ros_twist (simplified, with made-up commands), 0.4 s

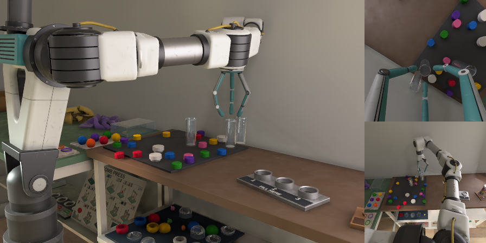R 707 -38 135, 0 0 -100, -16 99 0, 51, tips 0 -32 200, 28 16 199, -28 15 199. Base. Camera -293 -916 388, 64 73 -21, 75 -66 0

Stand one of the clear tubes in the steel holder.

twist: {linear: {x: 0.002, y: -0.001, z: -0.079}, angular: {x: 0.00, y: 0.00, z: 0.00}}
gripper: {position: 0.046}
thumb: {thumb_x: 0.000, thumb_y: 0.013, thumb_z: 0.000}
index: {index_x: -0.010, index_y: -0.004, index_z: -0.001}
middle: {middle_x: 0.010, middle_y: -0.004, middle_z: -0.001}
cmd_vel: {linear: {x: 0.000, y: 0.000}, angular: {z: 0.000}}
